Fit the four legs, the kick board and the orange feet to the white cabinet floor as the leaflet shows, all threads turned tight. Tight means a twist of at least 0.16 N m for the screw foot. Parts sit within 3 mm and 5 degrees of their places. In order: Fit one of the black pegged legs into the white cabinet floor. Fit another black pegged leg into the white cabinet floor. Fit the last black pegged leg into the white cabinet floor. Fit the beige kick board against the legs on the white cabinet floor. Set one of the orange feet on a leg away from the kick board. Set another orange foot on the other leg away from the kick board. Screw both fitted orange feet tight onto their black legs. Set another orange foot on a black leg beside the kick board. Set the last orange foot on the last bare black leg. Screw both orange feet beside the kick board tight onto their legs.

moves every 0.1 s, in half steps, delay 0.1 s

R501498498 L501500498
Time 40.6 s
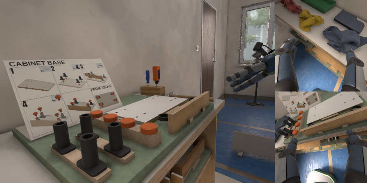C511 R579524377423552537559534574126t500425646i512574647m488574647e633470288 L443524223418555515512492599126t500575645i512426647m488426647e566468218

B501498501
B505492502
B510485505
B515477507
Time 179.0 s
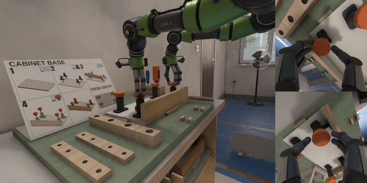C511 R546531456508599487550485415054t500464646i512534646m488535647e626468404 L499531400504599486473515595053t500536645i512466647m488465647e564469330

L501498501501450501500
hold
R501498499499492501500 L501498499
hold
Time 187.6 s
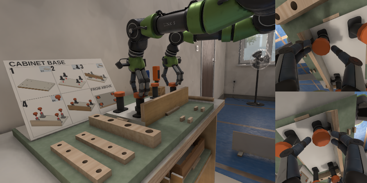C511 R546532456511599490569485429053t500464645i512534646m488534646e626469404 L499532401507599488451514586053t500536645i512465646m488465647e565470330

R501498499
L503498497500496500500
hold
L503498497
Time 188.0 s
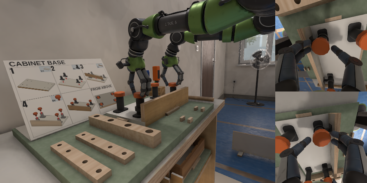C511 R546532456510599490573486433053t500464645i512534646m488534646e627469404 L499532401507599488446514583053t500536645i512465646m488465647e565470330

R501498499500502500500t500504500i500495500m500495500 L501498499500502500500t500495500i500505500m500505500
R501498499500504500500 L501500499500504500500
R501498499500506500500t500504500 L501498499500506500500i500505500m500505500
R503498500500510500500t500504500i500495500m500495500 L501498499500510500500t500496500i500505500m500505500
R503500500500522500500t500504500i500500501m500495500 L503498500500522500500t500499500i500505500m500501500
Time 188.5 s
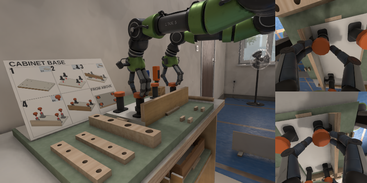C511 R546532456510599490572486432045t500468645i512530646m488530646e627469404 L499532401507599488448514584045t500532645i512470646m488470647e565470330

R503500500500540500500t500502500i500499500m500499500 L504500498500540500500t500497500i500502500m500502500
R504500498501566499500t500508499i500494499m500494499 L504500498500566500500t500490498i500506499m500507499
R506502500501596499500t500513496i500488497m500489497 L504502498500596500500t500484496i500511497m500512497
R506502500501620499500t500515496i500487497m500487497 L504502498500620500500t500484496i500512497m500512497
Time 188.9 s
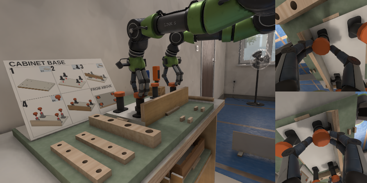C511 R546532456508599488553485416043t500470645i512530647m488529647e625468404 L500532401504599486470514594042t500530645i512471647m488471647e563469330

R506502500500634500500t500516496i500486497m500486497 L506502500500634500500t500483496i500513497m500514497
R506500500503640500500 L507500498501640499500
R506500500503640500500 L506500497501640499500i500513497
R504500498501640499500 L506500497500640497500
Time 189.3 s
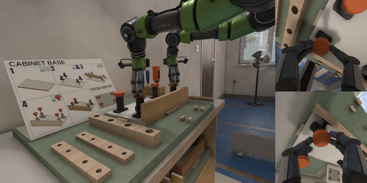C511 R547532456497599485483485403041t500470645i512529646m488528646e620464405 L500532401493599487541515590041t500529645i512471646m488471647e558465333

R504500498501640499500 L506500497499640499500
R506500497501640499500 L504500496499640499500
R506500497501642499500 L504500496499640499500
R506500497499642499500 L504500496499640499500
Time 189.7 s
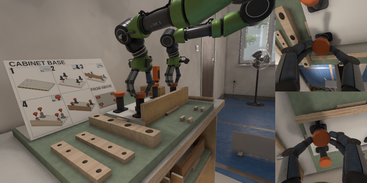C511 R547532456488599492420486442041t500470645i512529646m488528646e613457409 L500532400486599495592515535041t500529645i512471646m488471647e553458338

R504500496499640499500 L503500494499640499500
R504500496499640499500 L501500496499642499500
R504500496499640499500 L501500496499642499500
R501500496497642500500 L501500496497642500500
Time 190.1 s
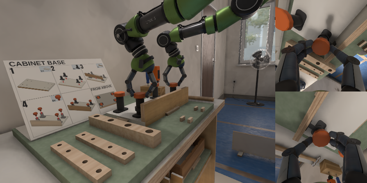C511 R547533456486599503402486516041t500470645i512529646m488528647e609450415 L500533400487599506590515460041t500529645i512471646m488471647e550451344

R501500496499642501500 L501500496497640500500
R501500496499642501500 L500500497499640501500
R501502496499640501500 L500500497499640501500
R500500497497640503500 L498500496499642501500
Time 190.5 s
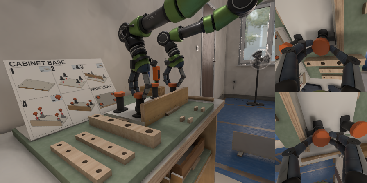C511 R547533455493599513442486580041t500470645i512529646m488528647e611450417 L500533400496599514536515408041t500529645i512471646m488471647e553452346

R500502497497642503500 L499500499499642504500
R499500499499642504500 L499500499499642504500
R499502499500642503500 L499500499499642504500
R499502499500642503500 L497500500500642503500
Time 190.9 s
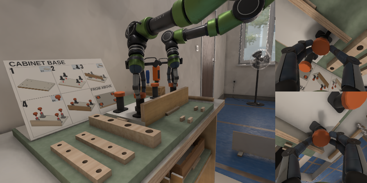C511 R546533455503599514515485598041t500470645i512529646m488528647e618458415 L500533400507599513461515409041t500529645i512471646m488471647e559459342

R499502499500642503500 L499500501500642503500
R499502501500642503500 L499502501500642503500
R499502501502642504500 L500502503502642504500
R500502503502642504500 L500502503503642503500
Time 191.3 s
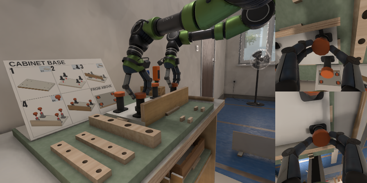C511 R546533455513599508580485559041t500470645i512529646m488528647e624465411 L499533400514599504408515464041t500529645i512471647m488471647e564465337

R500502503503642503500 L500502503503642503500
R500502503503630503500 L500502503503628503500
R500502503503608503500 L500500503503608503500
R500500503503576503500 L500500503503576503500
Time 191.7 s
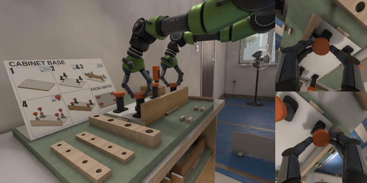C511 R546533456515599497598485488041t500470645i512529647m488528647e627468406 L499533400513599494408515537041t500529645i512471647m488471647e566469332

R500500500503544503500 L501500501501544501500
hold
hold
L501500499503502500500
